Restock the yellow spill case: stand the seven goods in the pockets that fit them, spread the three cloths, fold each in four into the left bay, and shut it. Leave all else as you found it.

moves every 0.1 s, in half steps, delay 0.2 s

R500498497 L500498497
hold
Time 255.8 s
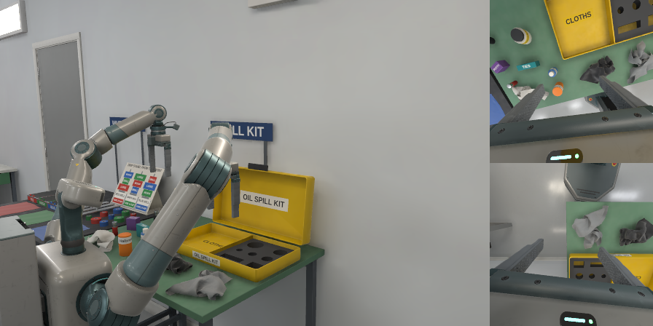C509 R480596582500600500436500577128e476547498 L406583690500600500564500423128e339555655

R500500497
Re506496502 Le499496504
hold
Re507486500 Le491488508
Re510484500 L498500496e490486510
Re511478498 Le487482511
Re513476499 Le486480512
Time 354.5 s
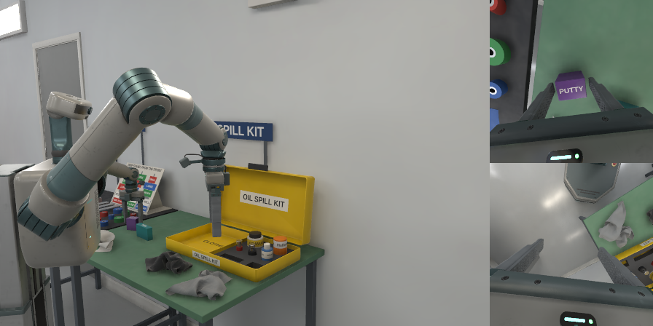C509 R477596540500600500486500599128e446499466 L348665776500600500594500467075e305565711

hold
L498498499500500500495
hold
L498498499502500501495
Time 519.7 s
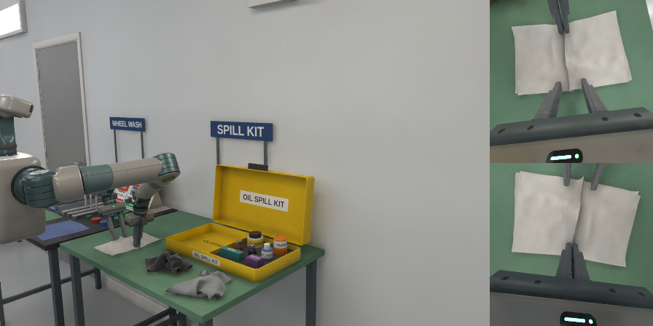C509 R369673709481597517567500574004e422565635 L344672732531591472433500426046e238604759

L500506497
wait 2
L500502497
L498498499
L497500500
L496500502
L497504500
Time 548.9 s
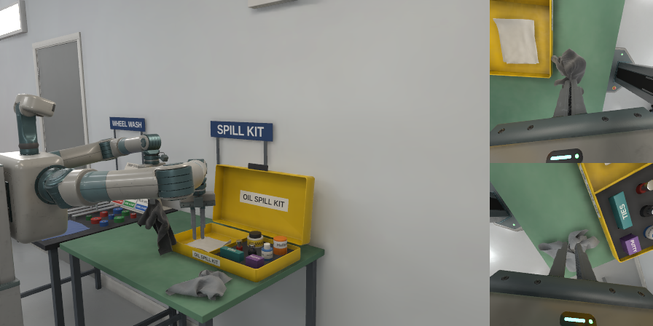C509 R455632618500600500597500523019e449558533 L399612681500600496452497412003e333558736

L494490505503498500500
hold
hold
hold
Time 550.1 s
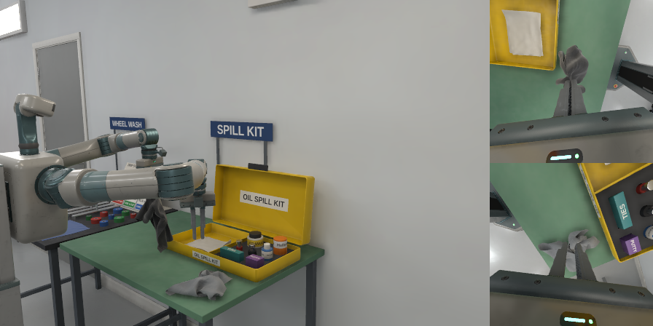C509 R455632618500600500597500523019e449558533 L397608684500600500455500411003e332554737

hold
hold
hold
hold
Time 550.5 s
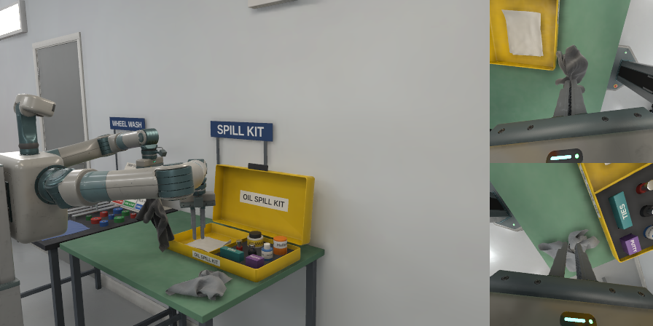C509 R455632618500600500597500523019e449558533 L397608684500600500455500411003e332554737

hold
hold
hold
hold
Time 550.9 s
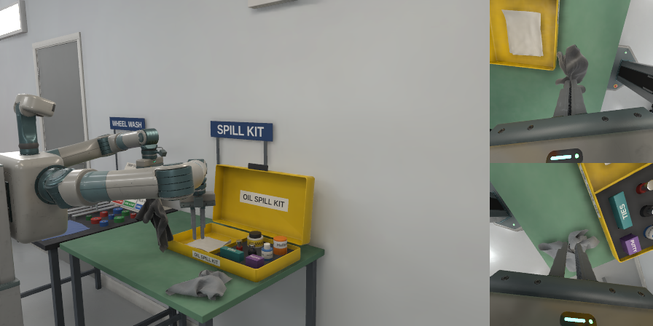C509 R455632618500600500597500523019e449558533 L397608684500600500455500411003e332554737

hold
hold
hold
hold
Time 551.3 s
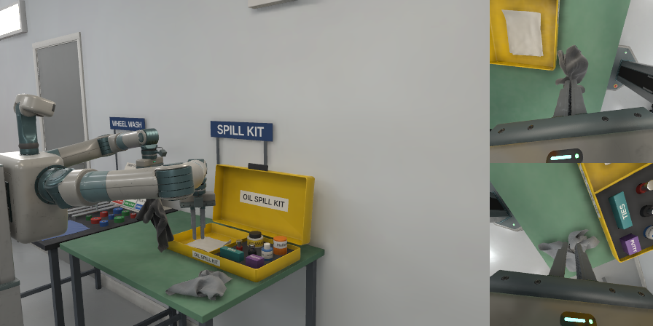C509 R455632618500600500597500523019e449558533 L397608684500600500455500411003e332554737

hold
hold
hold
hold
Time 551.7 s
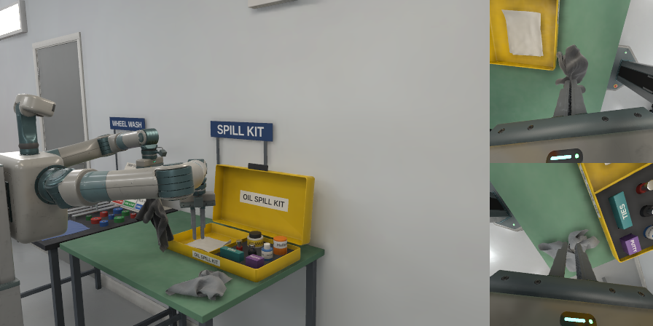C509 R455632618500600500597500523019e449558533 L397608684500600500455500411003e332554737

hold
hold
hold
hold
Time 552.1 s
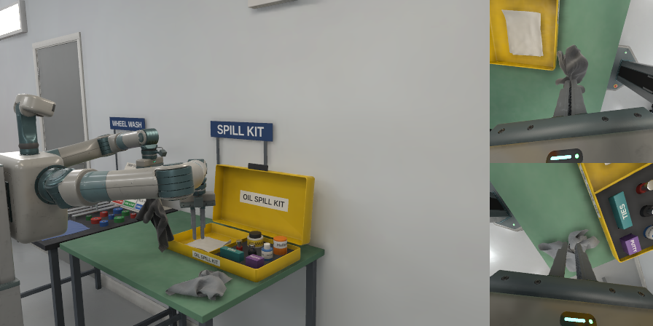C509 R455632618500600500597500523019e449558533 L397608684500600500455500411003e332554737

R493496502 L496496502500498500500
R490496507504500501500 L494496505500494500500
R484496515509498502500 L488494509500488500500
R479496525512498504500 L486494512501482498500
R476494529515496503500 L484492515501478498500
R475494531516496505503 L483492517500476500500
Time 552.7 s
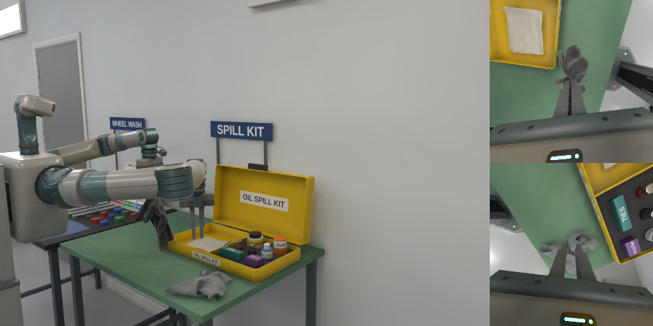C509 R454632620499600503597500523019e449558533 L396608685500600500458500409003e331554737

R473494530516496505500 L481492519500474500500
R472496531516496505500 L483492517500474500500
R472494531516496505500 L483492517500474500500
R472494531518496506500 L483492517500476500500e483490510
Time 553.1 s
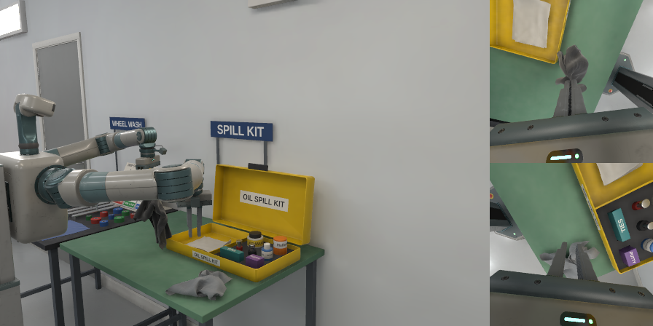C509 R450631625496599511597501525022e449559532 L394607687500600500471500404003e328553739

R472494531518496506500e497498498 L483492517500476500500
R472494531517496507500e498498499 L483492517500476500500
R473494533516494505500 L483492517500476500500
R472494531516494505503 L481492519500474500500
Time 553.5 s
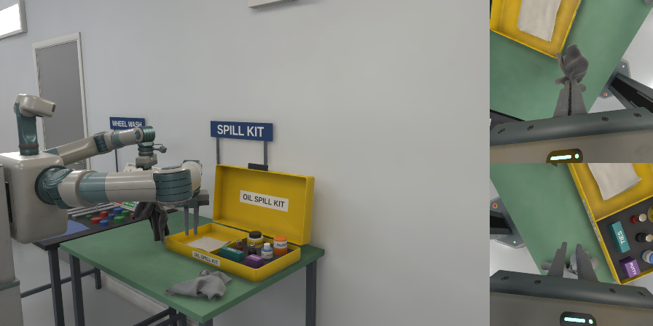C509 R446631630493598521596501527022e448560531 L392606690500600500485500401003e325552741

R472494531516496505500 L483492517500474500500
R473494530518496506500 L483492517500474500500
R473494530518496506500 L483492517500476500500
R473494530518496506500 L483492517500476500500
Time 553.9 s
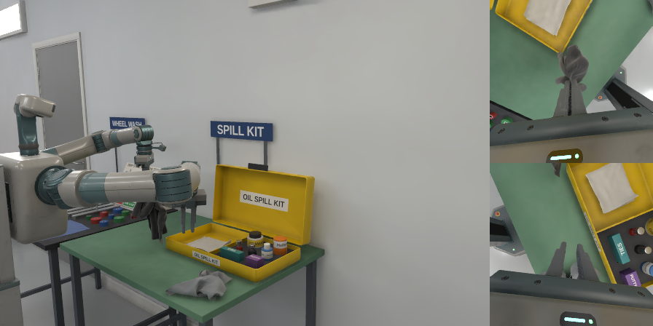C509 R442630635490595529595501530025e448560531 L389605693500600500499500400003e322551743

R472494531516496505500 L481492516500476500500
R473492533516496505503 L483492517500476500500
R473492533516496505500 L483492517500476500500
R473492530518496506500 L483492517500474500500
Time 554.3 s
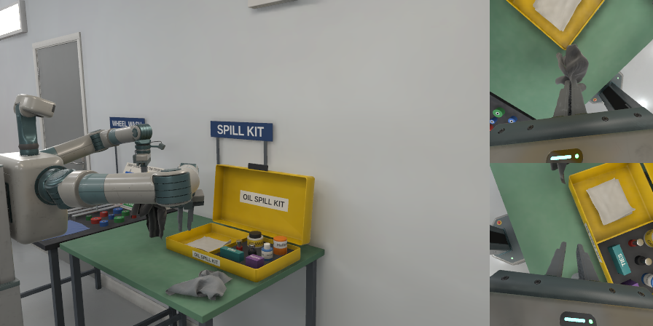C509 R438630640486591538595501533025e448562530 L387604696500600500513500401003e319550745

R473494530518496506500 L483492517500474500500
R473494530515496506500 L483492517500474500500
R472494531515496506500 L484492518500476500500
R472494531515496506500 L486492519500476500500
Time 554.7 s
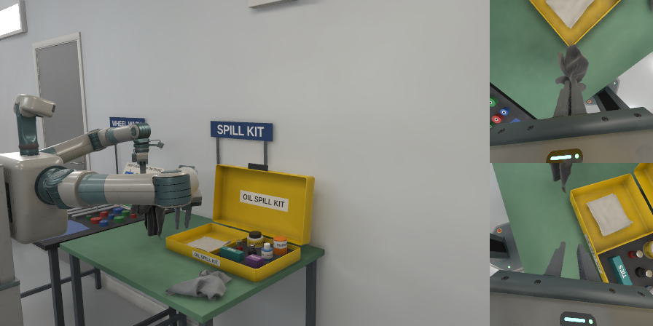C509 R434629645482587546594500535028e448563529 L385603699500600500527500404003e316549747

R473494530515496506500 L487494518500478500500
R475494527514496505500 L489494514501478498500
R475494524514496505500 L489494514501478498500
R475496524512496504500 L491494516500480500500
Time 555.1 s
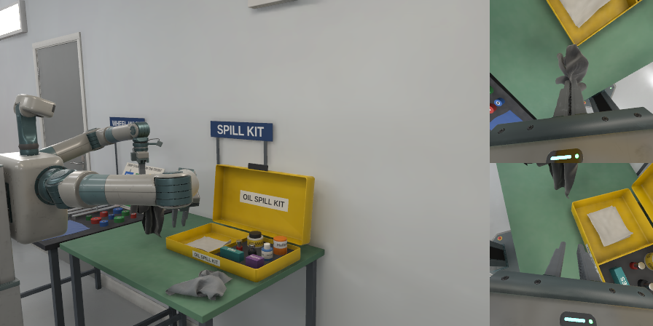C509 R430628651478582553593501537028e448564530 L383602702500600500540500408003e313548748

R477496525512498504500e505498514 L491496516500480500500
R477496525512498504503e505494514 L494496515500480500500
R477496525511498506500e506498512 L494498515500480500500
R477496525512496507500e506502512 L494496515500480500500
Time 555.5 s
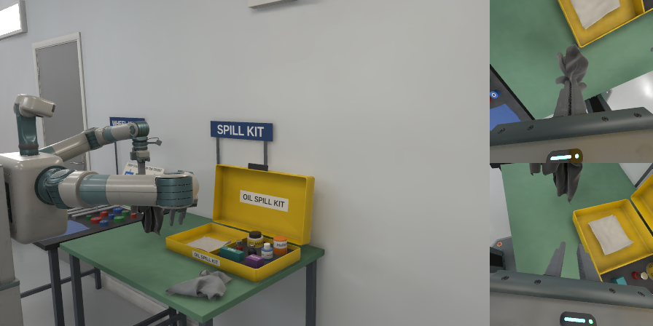C509 R427628655475578558592500539028e449564531 L382601705500600500550500413003e311548749

R475496524512496507500 L494496515500478500500
R477496525511496506500 L493496517501478498500
R477496525511498506500 L493496517501478498500
R477496525511498506500 L493496517500480500500
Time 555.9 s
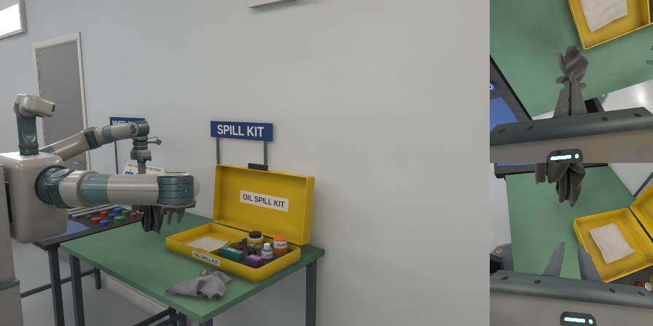C509 R423628659472573562591501541031e450564533 L381601707500600500560500420003e309547750

R475496524511498506500 L494496515498480499500
R475496524512498504500 L495496516500480500500
R475496524512496504500 L495496516500480500500
R475496524512496504500 L494496515500480500500
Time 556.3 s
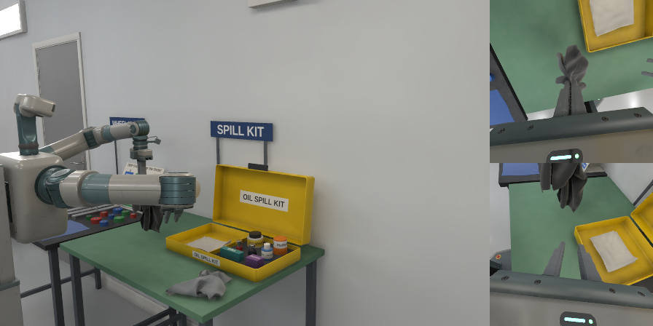C509 R420627663469568566591501542031e451565535 L381601710500600500569500428003e308547751

R477496525512496507500 L494496515500480500500e492492501
R477496525512498507503 L493496517501480498500
R478496523511498506500 L493496517501478498500
R476496522511498506500 L494496515500478500500
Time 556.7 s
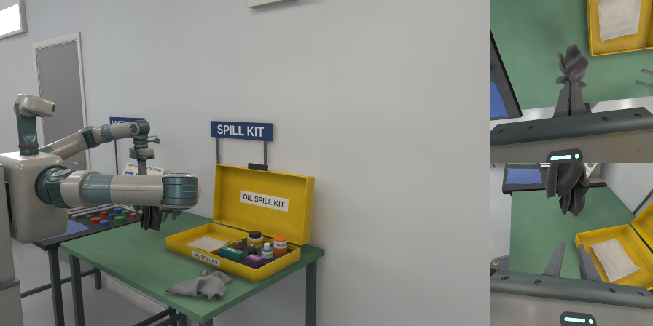C509 R417627667465563570590501544031e452566537 L380600713500600500577500436003e306546751

R475496524511498506500 L494496515500480500500
R477496525511496506500 L495496516500480500500
R477496525511496506500 L495496516500480500500
R477496525512498504500 L494496515500478500500
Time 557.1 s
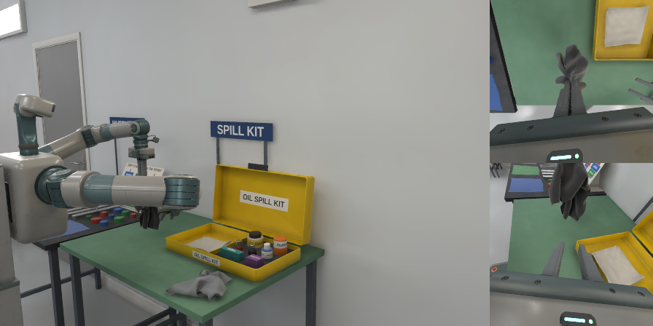C509 R413627671462557573589501545034e453568540 L380600715500600500584500446003e304545751

R476496522512498504500 L494496515500480500500
R476494522511498506500 L493496517501480498500
R475494524512496507500 L493496517501480498500
R475496524512498507500 L493496517500480497500
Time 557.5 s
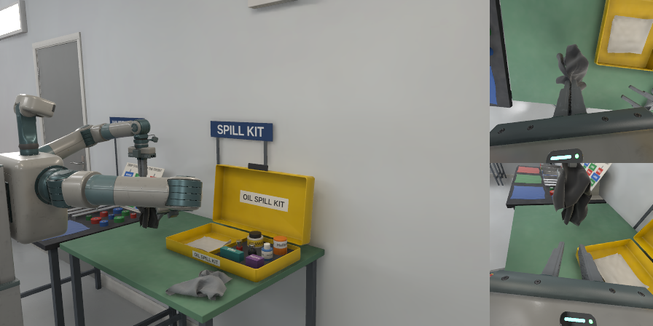C509 R410626675460551576588501547034e454570543 L380600718500600500590500456003e303544752

R475498524511498506500 L494496515498478499500
R478496523511498506500 L494496515500478500500
R476496522511496506500 L494496515500480500500
R476496522512498504500 L494498515500480500500
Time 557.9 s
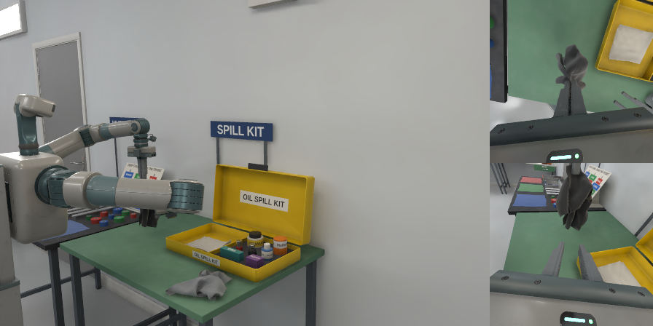C509 R407626679457545578588501548034e455573546 L379599721500600500594500467003e301544753

R479496519509498504500 L495498514500484500500
R482496514508498503500 L496498509500486500500
R488496509
L496496502
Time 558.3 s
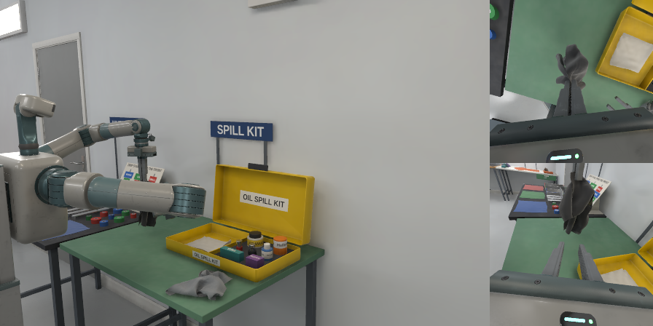C509 R404626683454539580587500549034e455577549 L379599723500600500597500477003e300544753

hold
hold
hold
hold
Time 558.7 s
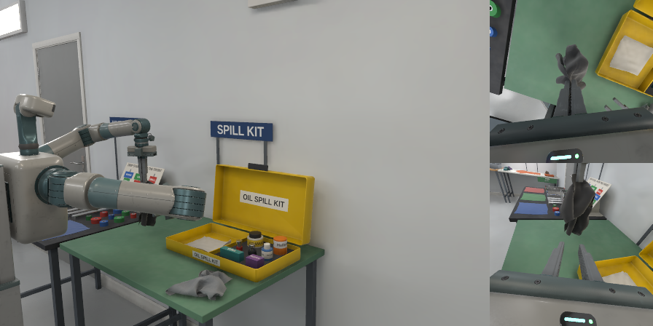C509 R403626683454538580587500550034e455579550 L379599724500600500598500479003e299544753

hold
hold
hold
hold
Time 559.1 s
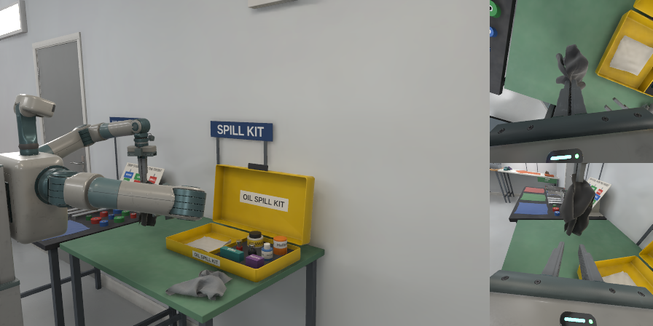C509 R403626684454538580587500550034e455579550 L379599724500600500598500479003e299544753

hold
hold
hold
hold
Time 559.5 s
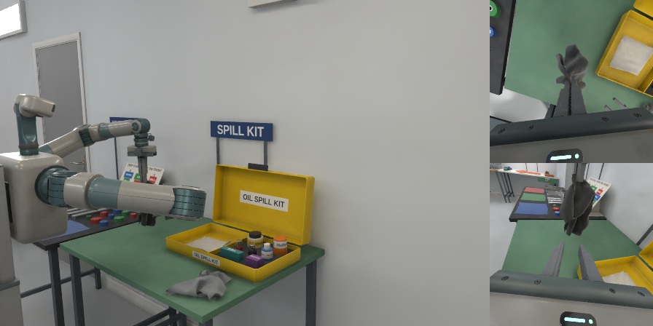C509 R403626684454538580587500550034e455579550 L379599724500600500598500479003e299544753

R494498501502500501500 L497498500500502500500
R492496504502498504500 L498496499500506500500
R488496506502496507500 L498496499500508500500
R487496508503496510500 L498494499500510500500
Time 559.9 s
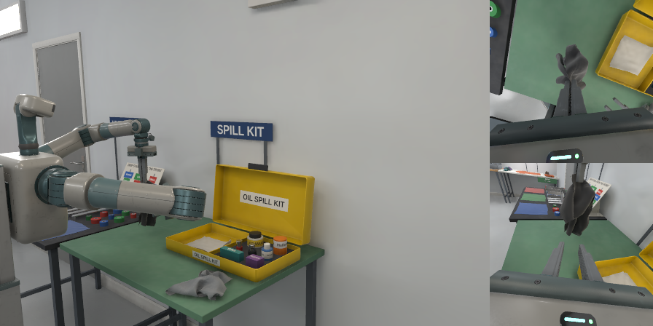C509 R403626684454537580587500550034e455579550 L379599724500600500598500479003e299544753

R487496508504496511500 L498494499500512500500
R487496508504496511500 L499492502500512500500
R487496508504496511500 L497492500500512500500
R487496508504496511500 L497492500501512498500
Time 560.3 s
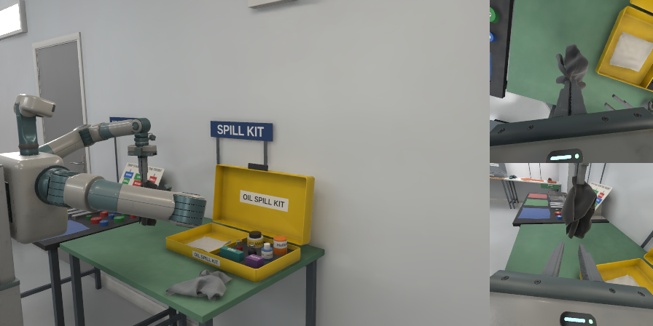C509 R401625685450533580585504552034e455584550 L379598724500600500596500473003e300544753

R487498508504496511500 L498494499501512498500
R487496508506496509500 L500494500500512500500
R487496508506494509500 L500494500500514500500
R488496509506494512500 L500492500500514500500
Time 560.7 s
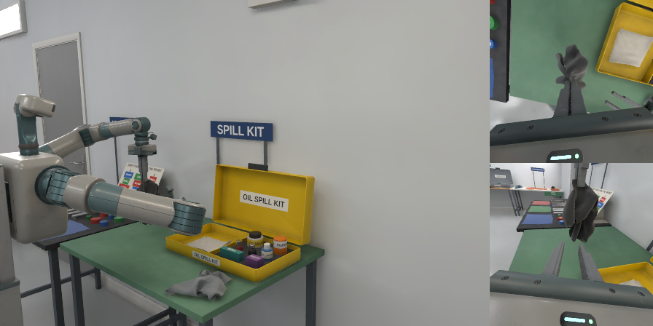C509 R400625686446528579584508554034e454590551 L379597724500600500594500466003e300544753

R488496509506496512500 L498492499500512500500
R487496508504496511500 L498492499500512500500
R487496508504496511500 L498492499500512500500
R487496508504496511500 L498494499500514500500
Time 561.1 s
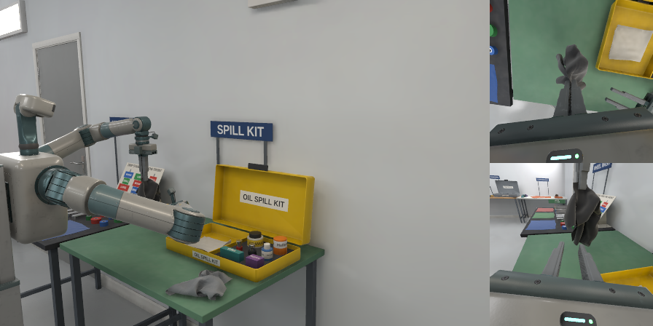C509 R398625688442522578581511557034e453597552 L380597724500600500591500459003e301544753

R487496508504496511500 L500494500500512500500
R488496509504496511500 L500494500500512500500
R488496509504494511500 L500492500500512500500
R487496508504494511500 L497492500501514498500
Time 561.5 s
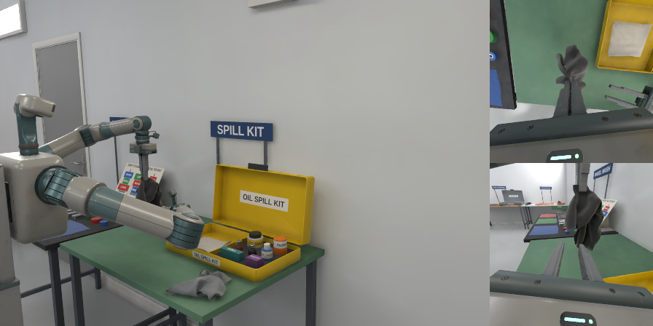C509 R397624689439517577579515559034e452602553 L380596724500600500588500453003e301544752

R487496508506496509500 L497494500501514498500
R487496508506496509500 L497494500500512500500e501496498
R487496508504496511500 L498494499500512500500
R488496506504496511500 L498492499500512500500
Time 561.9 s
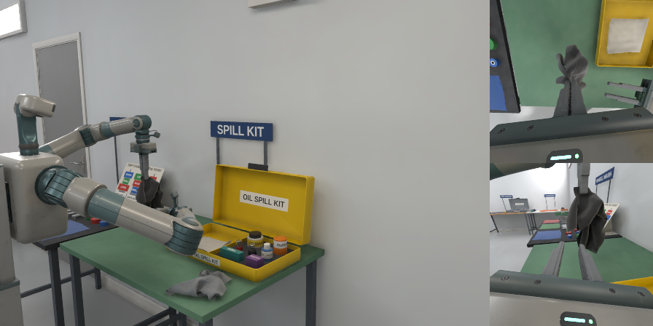C509 R395624690436511576576517562034e451608555 L380595724500600500584500446003e302544752

R490496507504496511500 L498492499500514500500
R490496507504496511500 L498492499500514500500
R487496508504494511500 L500494500500512500500
R487496508504496511500e493524520 L500494500500512500500
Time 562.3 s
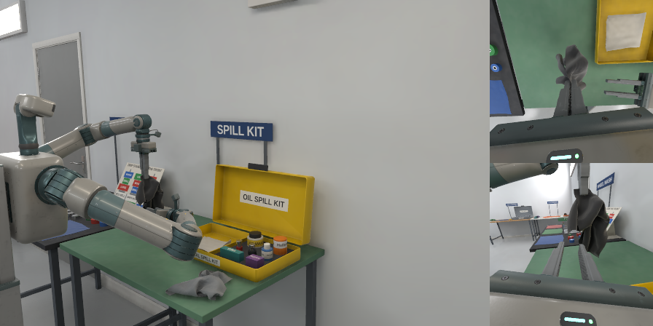C509 R394624692434505575574520564034e449613557 L381594724500600500580500440003e302543752

R487496508504496511500 L500494500500512500500
R490496507504496511500 L498492499500512500500
R490496507504496511500 L498492499500514500500
R490496507504494511500 L498492499501514498500
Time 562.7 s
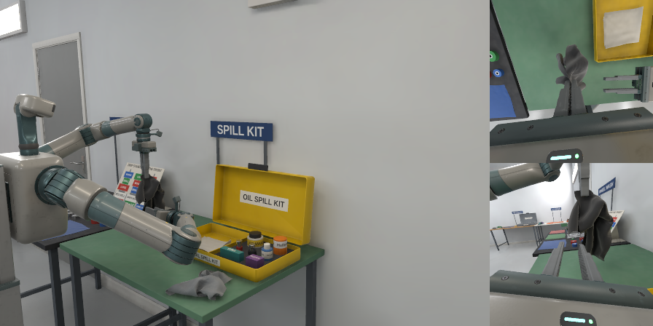C509 R392623693431499573571523567034e448617559 L381593724500600500576500435003e302543752

R488496506504494511500 L498494499501514498500
R488496506506496509500 L497494500500512500500
R487496508504496511500 L499494502500512500500
R487496508504496511500 L500492500500512500500
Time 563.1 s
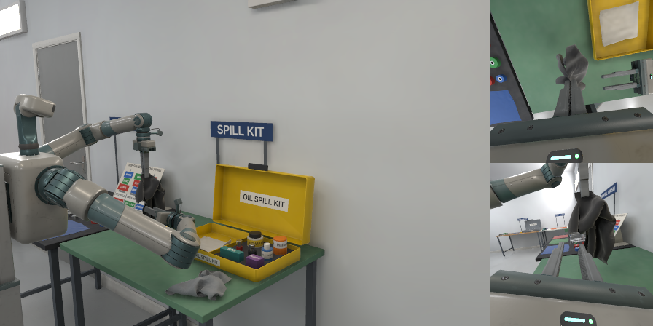C509 R391623694429493570567526570034e446621562 L381592724500600501571500429003e303543752

R490496507504496511500 L500492500500512500500
R490496507504496511500 L498492499500512500500
R490496507504494511500 L498494499500512500500e502492497
R488496506503494510500 L498494499500512500500
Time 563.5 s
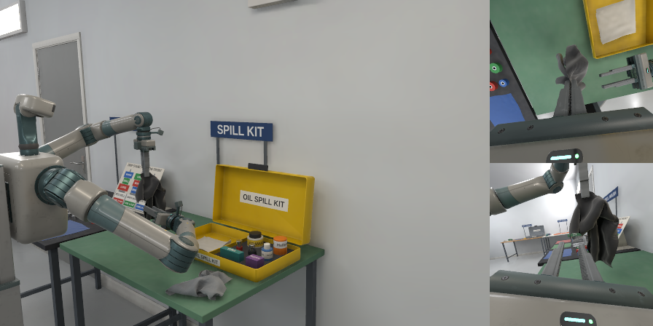C509 R390623695429486569564528572034e444625564 L382591724500600500566500425003e303543751

R490496507504496508500 L498494499500512500500e496480495
R492496504502498507500 L498494499500510500500
R493498502504498505500
R494498501
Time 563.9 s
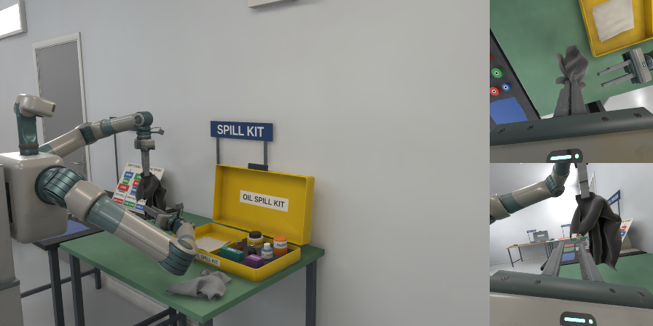C509 R388622697427481566560530574034e442629567 L382591724500600500560500420003e303541751

hold
L497498500
hold
hold
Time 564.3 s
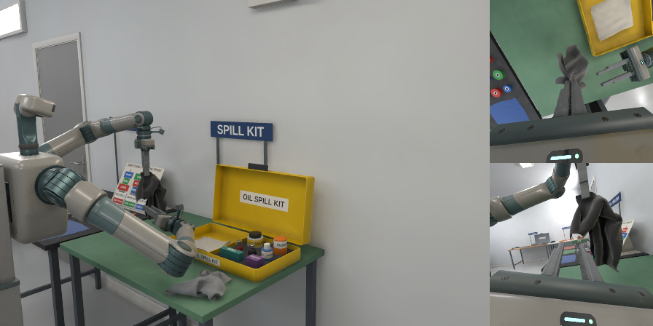C509 R388622697427479565559530575034e441631568 L382591724500600500559500419003e303540750

hold
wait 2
R492496504
R486494509
R474490518
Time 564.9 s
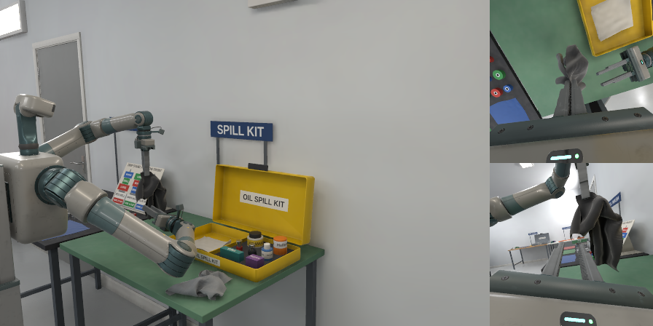C509 R388622697427479565559530575034e441631568 L382590724500600500559500419003e303540750

R465488527498500499497
R459486532
R455484534
R455484534
